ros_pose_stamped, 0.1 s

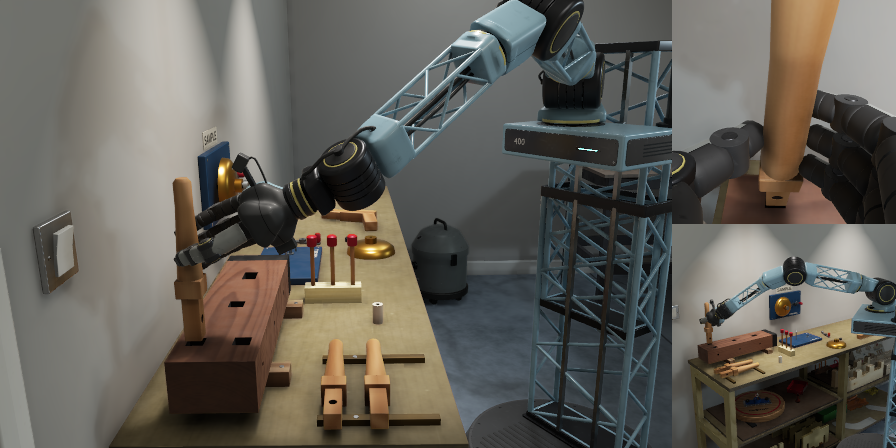R 1084 141 1136, 76 -50 -42, -54 -84 3, 30, tips 0 -26 174, 30 22 177, 0 27 178, -30 24 178. Camera 1332 1042 1411, -47 -84 -25, -87 50 -2
pose: {position: {x: 1.0839, y: 0.1409, z: 1.1363}, orientation: {x: 0.812, y: -0.226, z: 0.513, w: 0.163}}
gripper: {position: 0.0297}
thumb: {thumb_x: 0.0000, thumb_y: -0.0265, thumb_z: 0.1743}
index: {index_x: 0.0303, index_y: 0.0222, index_z: 0.1770}
middle: {middle_x: 0.0000, middle_y: 0.0265, middle_z: 0.1779}
ring: {ring_x: -0.0303, ring_y: 0.0243, ring_z: 0.1775}

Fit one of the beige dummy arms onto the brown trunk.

pose: {position: {x: 1.0841, y: 0.1411, z: 1.1280}, orientation: {x: 0.813, y: -0.226, z: 0.512, w: 0.163}}
gripper: {position: 0.0149}
thumb: {thumb_x: 0.0000, thumb_y: 0.0010, thumb_z: 0.1626}
index: {index_x: 0.0303, index_y: 0.0094, index_z: 0.1729}
middle: {middle_x: 0.0000, middle_y: 0.0070, middle_z: 0.1717}
ring: {ring_x: -0.0303, ring_y: 0.0079, ring_z: 0.1724}
